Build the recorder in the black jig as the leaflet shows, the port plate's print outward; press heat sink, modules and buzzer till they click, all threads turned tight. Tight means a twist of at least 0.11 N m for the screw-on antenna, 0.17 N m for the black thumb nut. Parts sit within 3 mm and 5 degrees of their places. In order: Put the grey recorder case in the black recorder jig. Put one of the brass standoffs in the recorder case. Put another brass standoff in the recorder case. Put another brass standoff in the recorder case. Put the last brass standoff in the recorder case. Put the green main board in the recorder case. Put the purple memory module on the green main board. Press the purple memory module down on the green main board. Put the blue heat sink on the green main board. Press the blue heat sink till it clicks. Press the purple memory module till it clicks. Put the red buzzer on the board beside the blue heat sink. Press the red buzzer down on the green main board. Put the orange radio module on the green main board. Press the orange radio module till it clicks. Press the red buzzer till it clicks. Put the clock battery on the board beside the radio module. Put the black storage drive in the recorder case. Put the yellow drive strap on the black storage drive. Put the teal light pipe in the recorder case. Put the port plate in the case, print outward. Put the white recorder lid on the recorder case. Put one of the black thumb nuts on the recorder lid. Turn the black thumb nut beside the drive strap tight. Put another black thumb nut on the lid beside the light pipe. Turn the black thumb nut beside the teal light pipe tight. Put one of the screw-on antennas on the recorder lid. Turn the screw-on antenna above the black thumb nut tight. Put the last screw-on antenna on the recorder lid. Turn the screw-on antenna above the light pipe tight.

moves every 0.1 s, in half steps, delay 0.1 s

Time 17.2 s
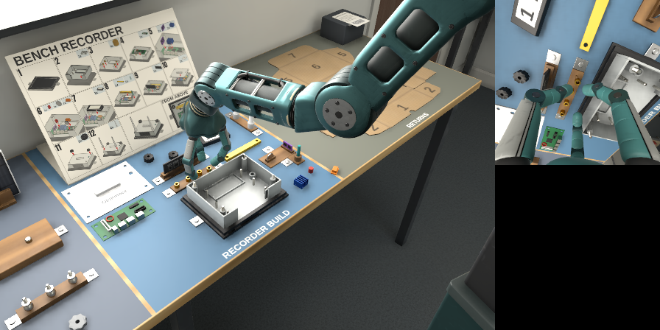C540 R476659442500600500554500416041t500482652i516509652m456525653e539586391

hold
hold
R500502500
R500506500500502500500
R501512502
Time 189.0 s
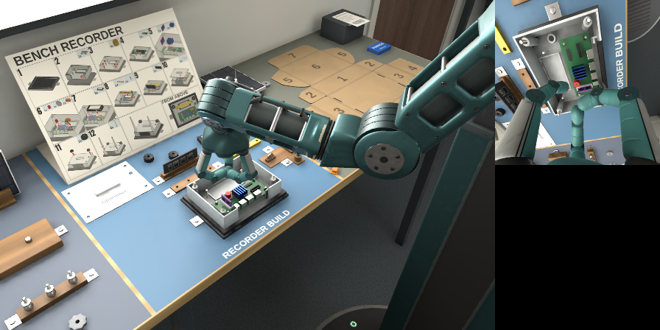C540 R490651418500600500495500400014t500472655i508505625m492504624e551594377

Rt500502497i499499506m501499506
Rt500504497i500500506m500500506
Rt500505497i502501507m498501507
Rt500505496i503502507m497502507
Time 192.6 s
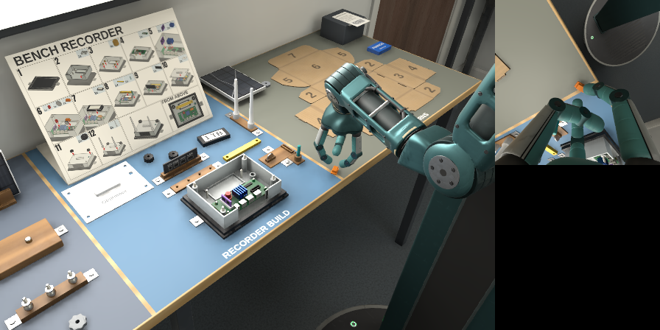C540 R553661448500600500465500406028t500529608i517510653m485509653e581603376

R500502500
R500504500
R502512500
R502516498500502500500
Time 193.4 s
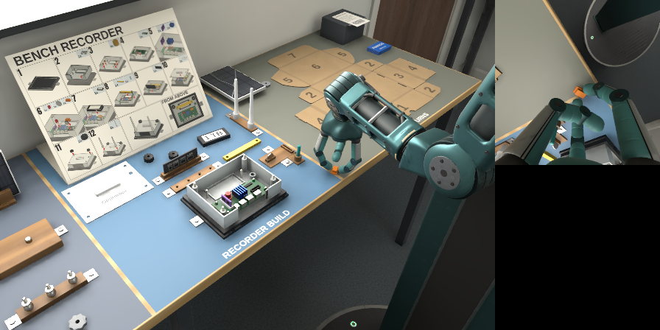C540 R553665448500600500464500407027t500529608i517510653m485509653e581603375

R500504500
R500502500
hold
hold
Ri495497500m505497500
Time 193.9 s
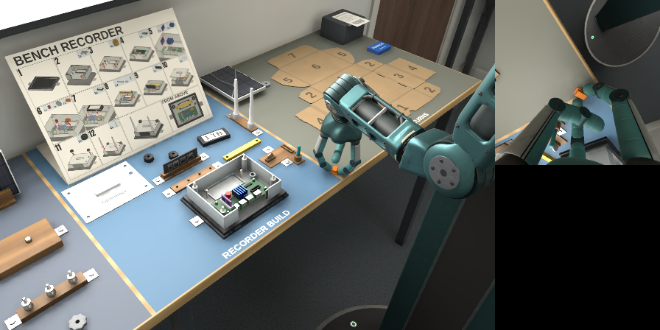C540 R553666448500600500464500407028t500529608i517510653m485509653e581603375

hold
hold
hold
Ri497498499m503498499
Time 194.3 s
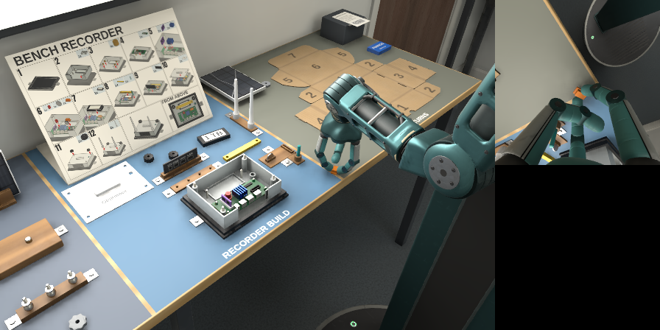C540 R553666448500600500464500407022t500529608i514508653m488507653e581603375

Ri496498498m504498498
Ri495497498m505497497
Ri494496497m506497496
Ri493496497
Rm506497496
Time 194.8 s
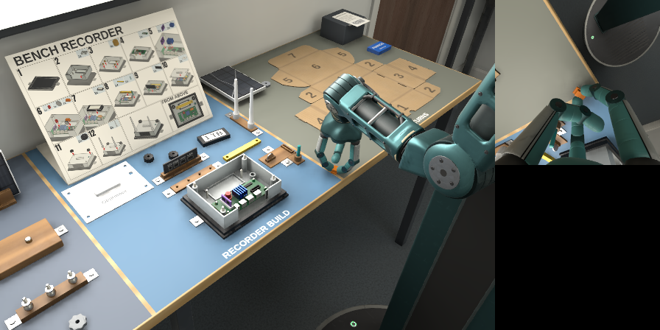C540 R553666448500600500464500407021t500529608i513507653m489506652e581603375

hold
hold
R500498500
R500494500
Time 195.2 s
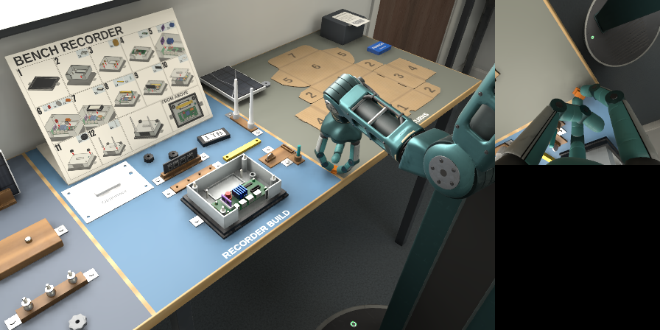C540 R553666448500600500464500407020t500529608i512507653m489506652e581603375

R500490500
R500490500
R500492500
R500492500
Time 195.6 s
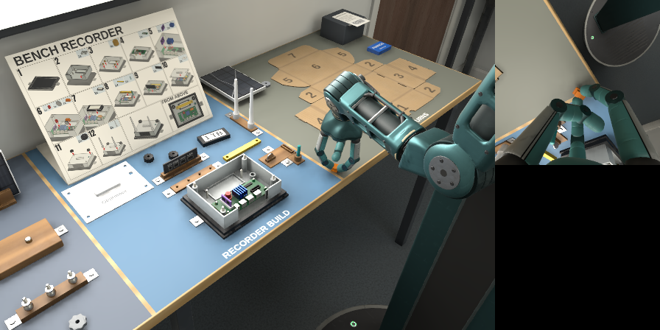C540 R553664448500600500464500407021t500529608i512507653m489506652e581603375

hold
hold
hold
R492492496500502500500
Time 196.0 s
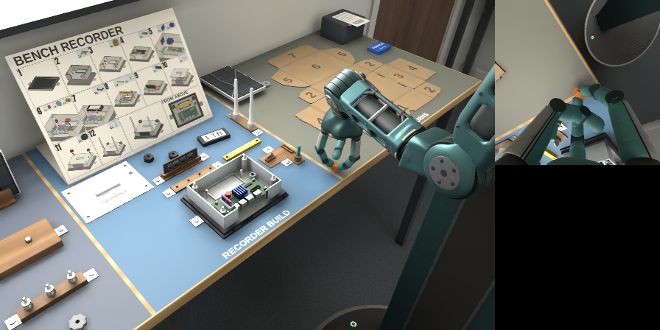C540 R553663448500600500464500407021t500529608i512507653m489506652e581603375

R482482493500506500500
R463464487500510500500
R447452480498512498500
R429446475498516498500
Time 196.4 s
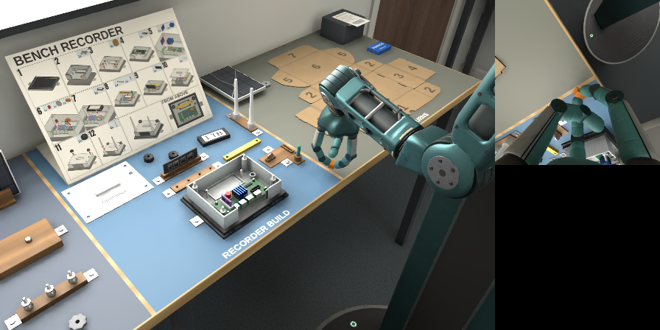C540 R550660447500600500461500408020t500529608i512507653m489506652e580603376

R417448469498520500500
R407462466496524500500
R400476462496526498500
R396490460496526498500
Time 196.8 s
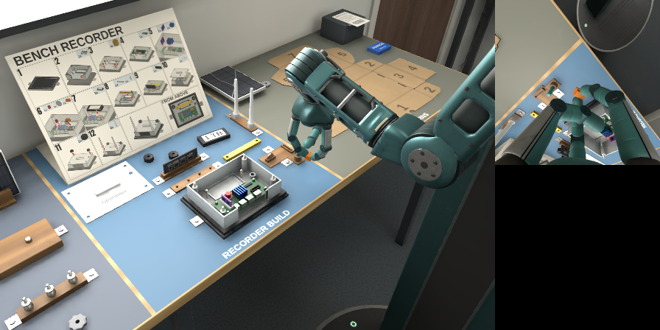C540 R533650441500600499449499414021t500529608i512507653m489506652e571601380

R394498460496526500500
R401506464498524500500
R413514467498522498500
R435524474498516498500
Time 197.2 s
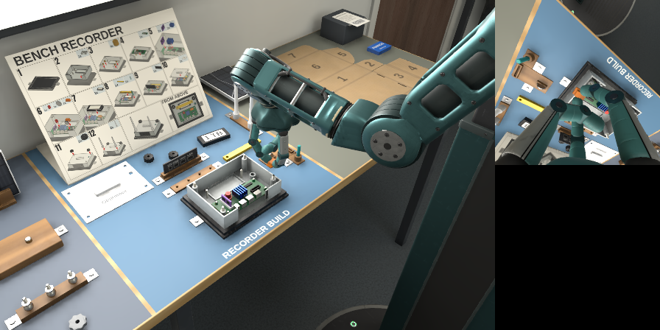C540 R512649433501600497434499425020t500529608i512507653m489506652e555594385

R457530482498510500500
R480530491498506502500
R492524498
R500514500
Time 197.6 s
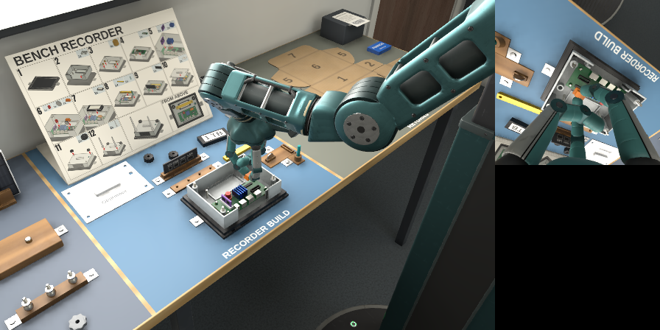C540 R502655429502600496428499431021t500529608i512507653m489506652e546589387

hold
hold
hold
R500502500
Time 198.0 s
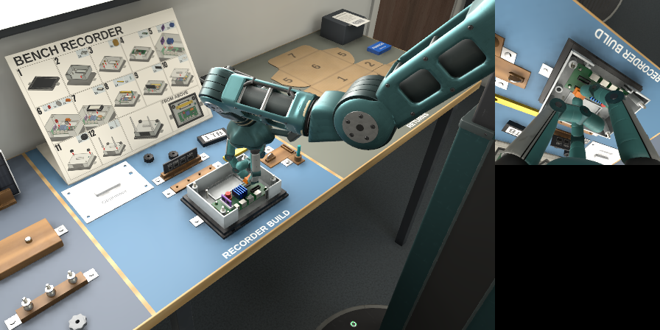C540 R502656429501600496427498431021t500529608i512507653m489506652e545589387

R500502502
R498504502498500498500
R498508502
R498510502498500500500
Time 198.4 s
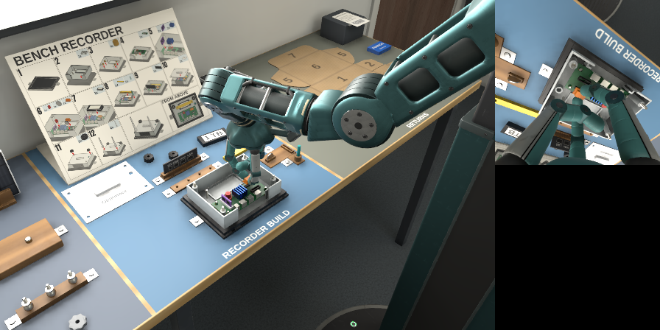C540 R502657429502600495427498431021t500529608i512507653m489506652e545588388

R500510500
R500506500
R500504500
R500502500
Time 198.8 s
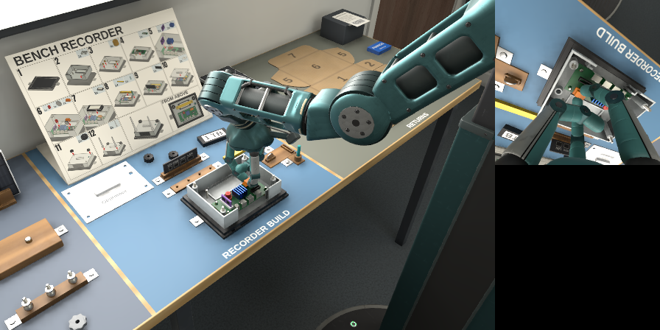C540 R502659429502600494427497431021t500529608i512507653m489506652e544587388

hold
hold
Ri503502500m497502500
Rt500500499i504503500m496503500
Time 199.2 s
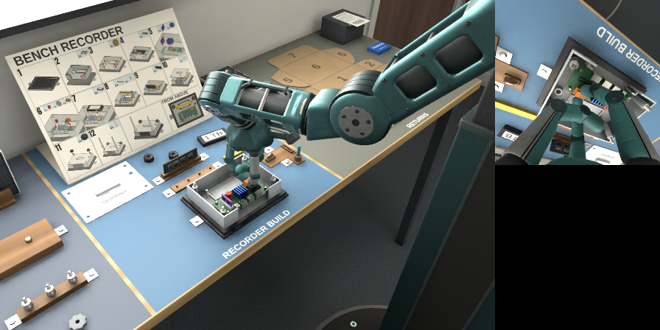C540 R502659429502600494427497431021t500529608i512507653m489506652e544587388

Ri505503500m495503500
Ri502501500m498501500
Rm500500501
Rt500500501i499499500m502499501
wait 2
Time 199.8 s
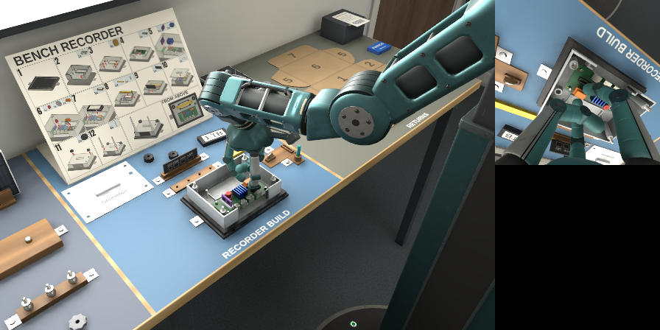C540 R502659429502600494427497431026t500529608i516509653m485508653e544587388

hold
R500496500
R500490500
R500482500
R500476498
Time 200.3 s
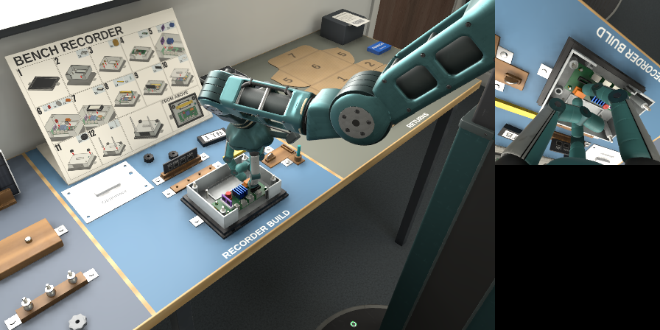C540 R502658429502600494427497431025t500529608i516509653m486508653e544587388

R500472498500494500500
R500470498500488500500
R498476498502476502500
R498484496504464502500
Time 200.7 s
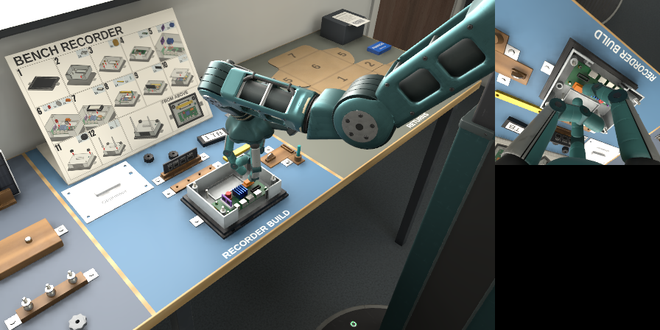C540 R502653429502600494430497429025t500529608i516509653m486508653e546589387

R498494494506456504500
R496498494506458504500
R498502496506466502500
R498500498504478502500
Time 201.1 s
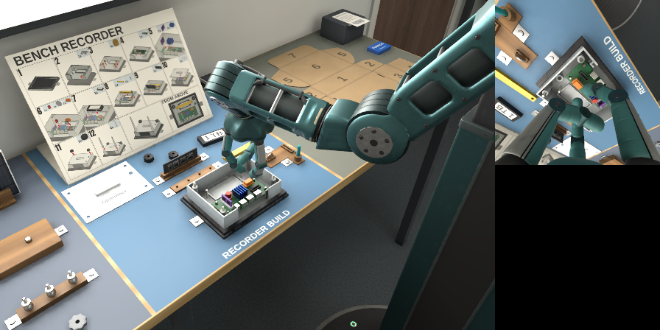C540 R501651428501600498452499412025t500529608i516509653m486508653e551593383

R500502498502488502500
R498500500
hold
hold
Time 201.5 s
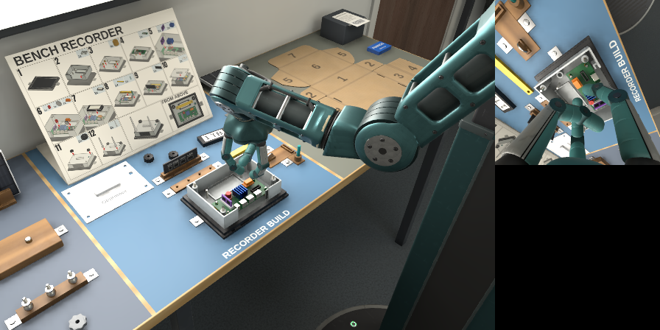C540 R501651428500600500462500407025t500529608i516509653m486508653e553594381

Rt500497514i498499490m501499491
Rt500480537i500500467m498501467
Rt500472541i501501466m497502466
Ri502501475m495503474
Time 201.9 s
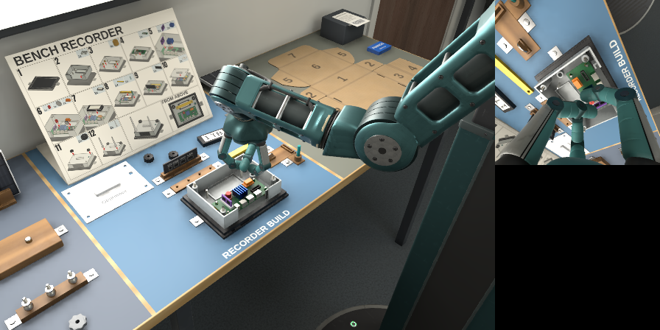C540 R501651428500600500462500408016t500520633i513507632m488507633e553594381

Rt500483515i500500488m501499484
Rt500495503i503502497m498501494
Rt500499500i503502497
Rt500499501
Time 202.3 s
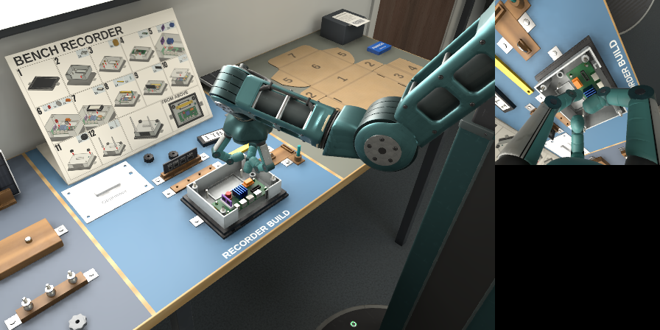C540 R501651428500600500462500408008t500501652i516509615m485509613e553594381

Rt500499500
R500500500502500498500
R500502498508500496500
R498504494516500493500
R498510490530500487500
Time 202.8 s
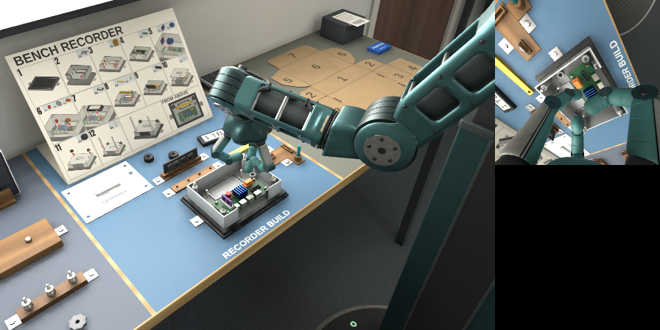C540 R501651428501600502462503408009t500500652i517510613m483510613e552594381

R496514488543500482500
R496518488549500480500
R496522488549500480500
R496522492537500485500
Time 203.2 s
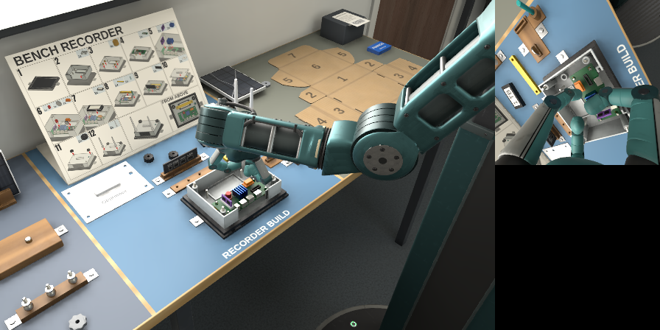C540 R500654426512595528463531412010t500500652i517510613m483510613e549594375

R498520494524500491500
R500518498510500496500
R504516500
R504518502
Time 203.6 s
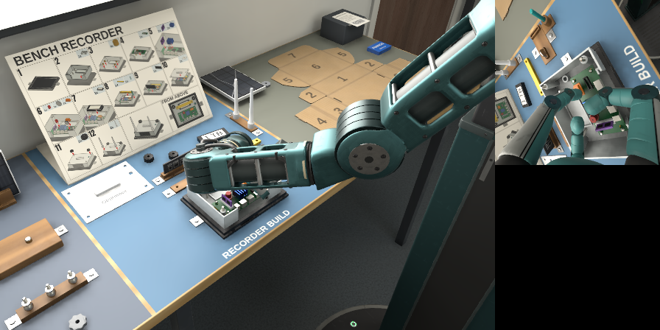C540 R500657426519586546467550420010t500500652i517510613m483510613e542590373

R506524502t500500501
R506528502
R506532502
R506532502
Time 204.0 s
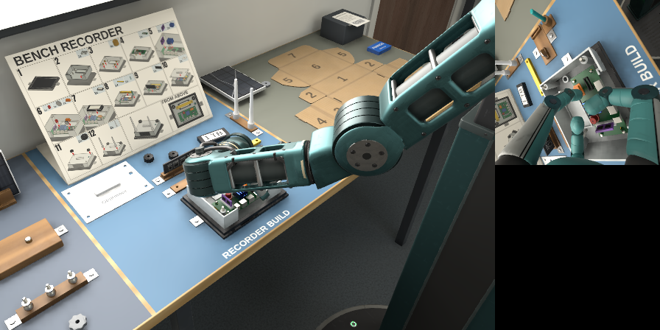C540 R500658426519586548466551421010t500501652i517510613m483510613e541589373

R506534502
hold
Rt500500502
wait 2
R506530504
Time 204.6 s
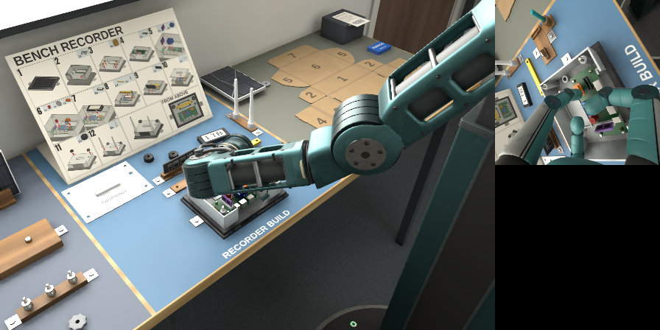C540 R500658426519585548466552421010t500500652i517510613m483510613e540588373

R506524504
R504514504
R502504504494500500500
R502492504486500505500
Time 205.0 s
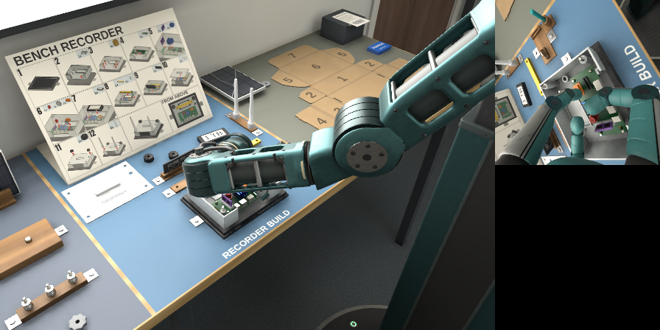C540 R500658426519586547467551421010t500500653i517510613m483510613e541589373

R502480506478500509500
R504472508466500513500
R506474510455500518500t500500499
R506480512451500520500
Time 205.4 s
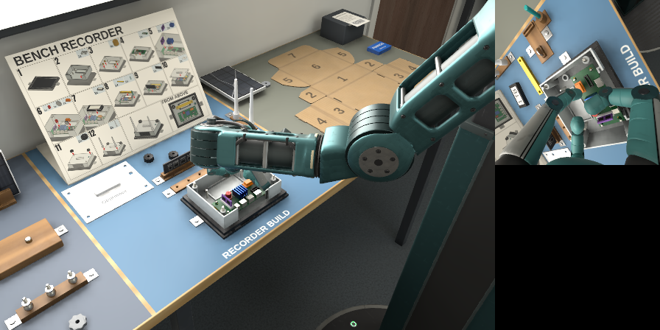C540 R500654426513594531464534413010t500500654i517510613m483510613e547593374

R504484512455500520500
R502490508467500515500
R502494504478500509500
hold
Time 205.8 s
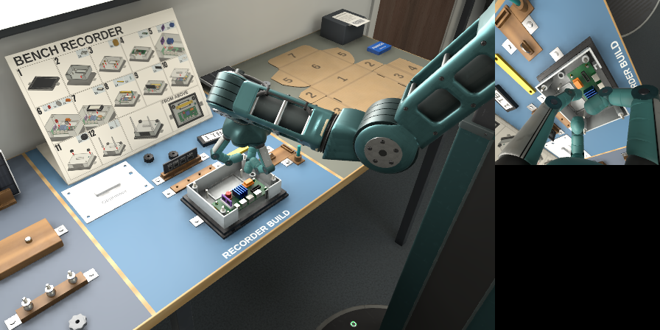C540 R501651428501600503462503408010t500500653i517510613m483510613e552594380

R500498500496500502500
hold
hold
R494502496500496500500
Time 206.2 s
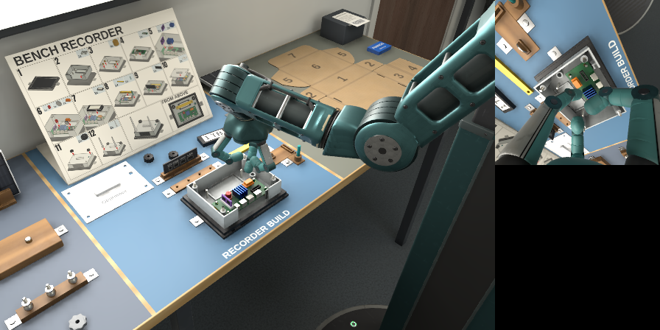C540 R501651428500600500462500408010t500500653i517510613m483510613e553594381

R488502488500488500500
R475500477500478500500
R467500469500470500500
R461500465500464500500
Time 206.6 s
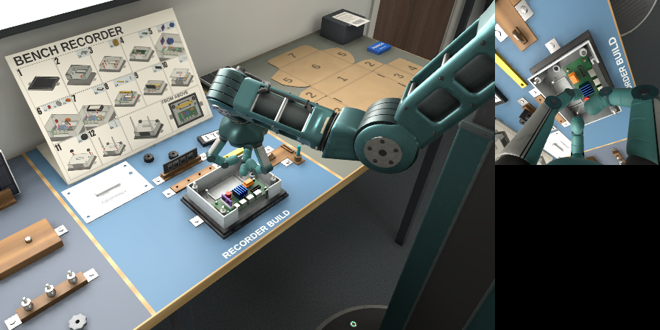C540 R497651425500600500472500404010t500500653i517510613m483510613e552594380

R465502467500466500500
R473502475500474500500
R481500483500482500500
R490500492
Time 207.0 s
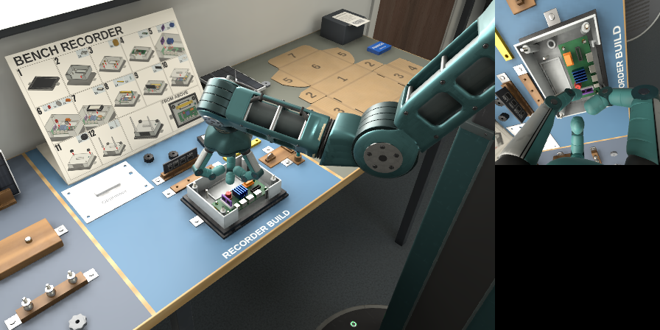C540 R491651419501600500493500400010t500500653i517510613m483510613e551594378

hold
hold
hold
R500502498508500500500
R502504496518500499500
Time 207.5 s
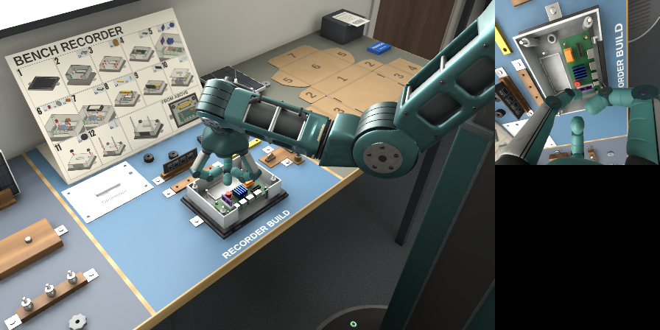C540 R490651418500600500495500400010t500500653i517510613m483510613e551594377

R502510490532500499500
R502514488544500498500
R499518486552498498500
R500520488552498498500
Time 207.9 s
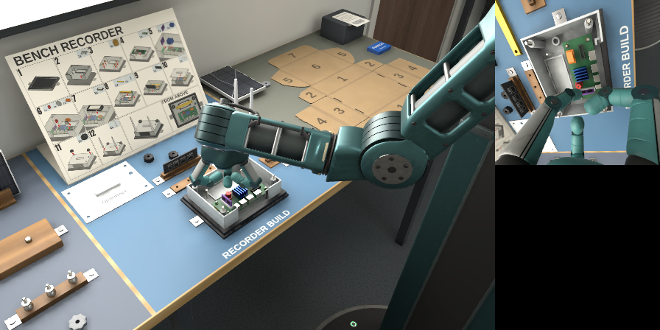C540 R490653417501598520495520402010t500500653i517510613m483510613e552596372

R500520490542498498500
R500518494528500499500
R500516498514500499500
R502514502
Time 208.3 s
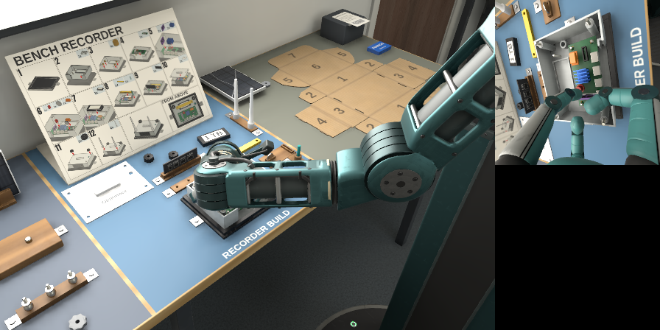C540 R490657416502588548496548412010t500500653i517510613m483510613e551596367

R502512502
R502516502
R504520502
R504524504
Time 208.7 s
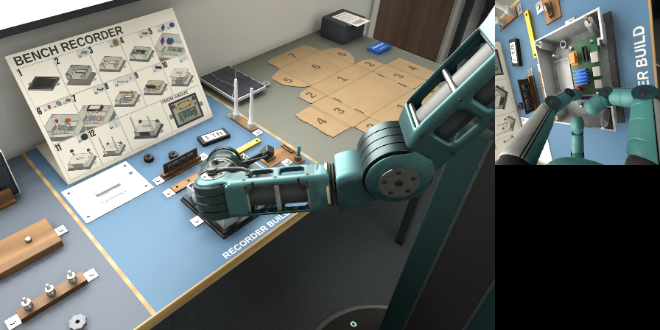C540 R490658416502586551496551414010t500500652i517510613m483510613e550595366

R504528504
R504530506
R506534504t500498502
R506536506
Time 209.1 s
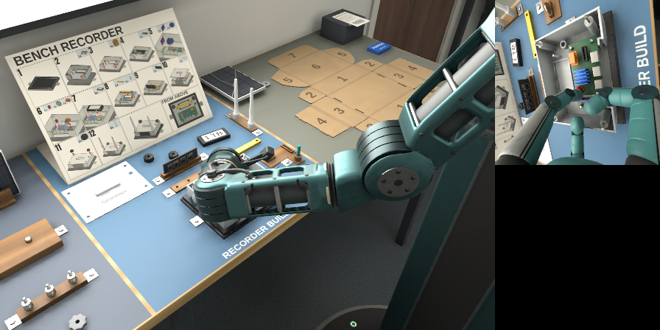C540 R490658416501586551496551414010t500502651i517510613m483510613e549594367

R506538504
Rt500497503
hold
R506538506
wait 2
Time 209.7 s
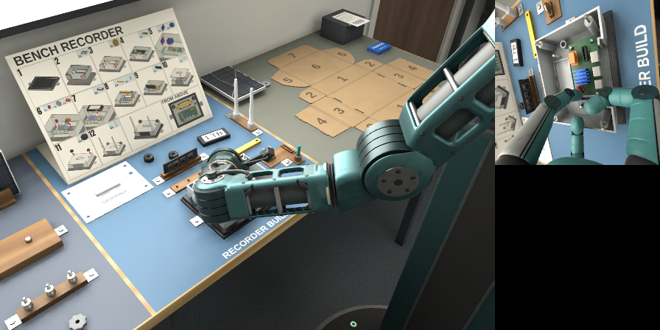C540 R490658416501586552496552415010t500501651i517510613m483510613e549594366

Rt500497504
hold
Rt500496504
R506540508
Rt500495504
hold
Rt500494505
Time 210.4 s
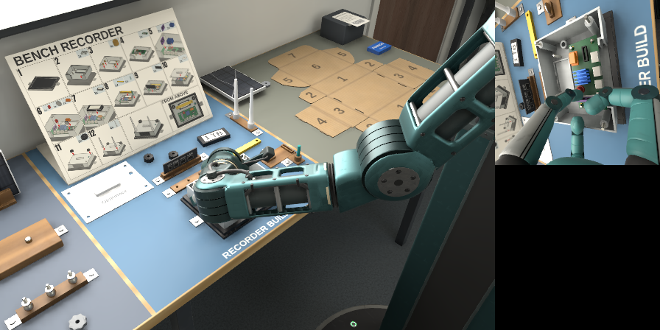C540 R490658416501586552496552415011t500502652i517510613m483510613e549594367

R506540510
Rt500493505
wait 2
R506538508
R506532508t500492505
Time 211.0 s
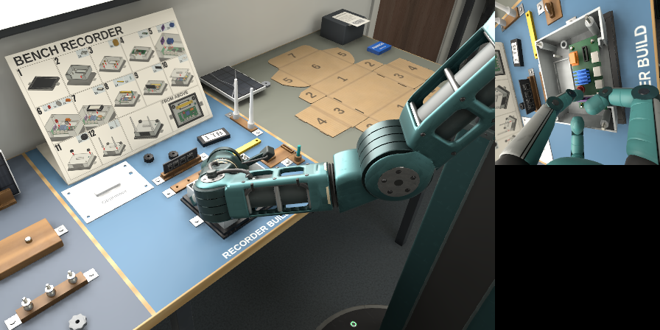C540 R490658416501586552496552414011t500502652i517510613m483510613e549594367

R504524506t500491505
R504516504
R502506502t500491504
R502502500t500491504
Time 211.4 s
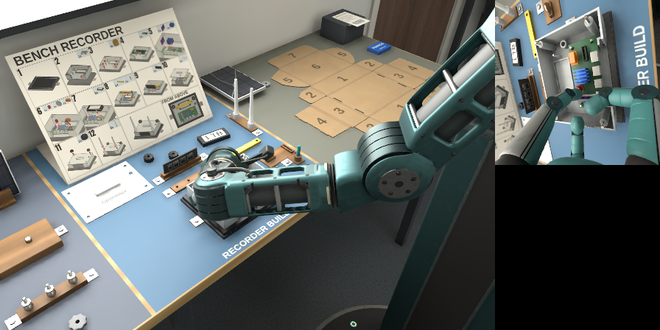C540 R490658416502586551496551414010t500500654i517510613m483510613e550595366

R502498502
R500494502
Rt500505497
R502498502t500508496
